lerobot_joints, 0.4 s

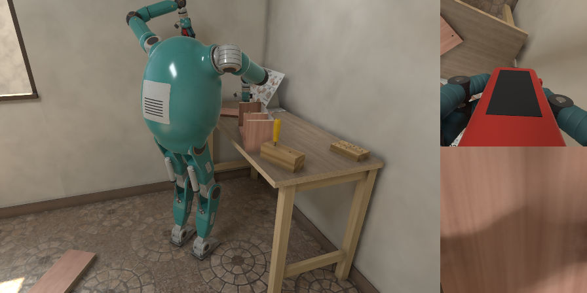R joints 74 18 -66 55 69 -82 29, 535 -33 780, 0 0 -100, 93 36 0, 126, tips 0 -89 136, 12 88 137, -12 88 137. L joints 132 95 -92 106 -71 94 115, 422 352 1230, 31 3 -95, 21 97 10, 35, tips 0 26 144, 12 -26 146, -12 -26 146. Torso joints 484. Base. Camera -1020 -940 1325, 74 53 -41, 58 -81 1
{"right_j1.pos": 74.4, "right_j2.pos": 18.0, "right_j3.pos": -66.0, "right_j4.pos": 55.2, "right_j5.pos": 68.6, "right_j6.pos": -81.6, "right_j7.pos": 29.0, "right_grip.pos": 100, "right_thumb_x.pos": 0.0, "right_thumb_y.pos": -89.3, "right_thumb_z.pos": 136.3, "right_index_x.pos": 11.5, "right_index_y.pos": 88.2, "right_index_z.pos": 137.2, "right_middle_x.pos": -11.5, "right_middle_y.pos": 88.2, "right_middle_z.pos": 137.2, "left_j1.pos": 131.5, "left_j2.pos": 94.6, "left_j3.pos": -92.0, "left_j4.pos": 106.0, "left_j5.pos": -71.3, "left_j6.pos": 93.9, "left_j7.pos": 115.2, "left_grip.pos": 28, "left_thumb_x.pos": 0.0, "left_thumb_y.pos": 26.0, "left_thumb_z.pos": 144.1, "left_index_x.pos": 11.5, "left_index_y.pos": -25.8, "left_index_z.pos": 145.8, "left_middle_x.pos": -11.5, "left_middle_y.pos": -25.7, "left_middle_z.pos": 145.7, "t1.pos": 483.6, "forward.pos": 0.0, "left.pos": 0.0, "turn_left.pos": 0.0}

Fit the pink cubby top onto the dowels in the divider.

{"right_j1.pos": 74.0, "right_j2.pos": 17.5, "right_j3.pos": -66.1, "right_j4.pos": 54.3, "right_j5.pos": 68.3, "right_j6.pos": -81.0, "right_j7.pos": 28.5, "right_grip.pos": 100, "right_thumb_x.pos": 0.0, "right_thumb_y.pos": -89.2, "right_thumb_z.pos": 136.4, "right_index_x.pos": 11.5, "right_index_y.pos": 88.8, "right_index_z.pos": 137.8, "right_middle_x.pos": -11.5, "right_middle_y.pos": 88.8, "right_middle_z.pos": 137.8, "left_j1.pos": 131.6, "left_j2.pos": 94.6, "left_j3.pos": -92.0, "left_j4.pos": 105.9, "left_j5.pos": -71.3, "left_j6.pos": 94.1, "left_j7.pos": 115.2, "left_grip.pos": 16, "left_thumb_x.pos": 0.0, "left_thumb_y.pos": -18.9, "left_thumb_z.pos": 118.1, "left_index_x.pos": 11.5, "left_index_y.pos": 12.2, "left_index_z.pos": 127.8, "left_middle_x.pos": -11.5, "left_middle_y.pos": 12.4, "left_middle_z.pos": 127.7, "t1.pos": 483.7, "forward.pos": 0.0, "left.pos": 0.0, "turn_left.pos": 0.0}
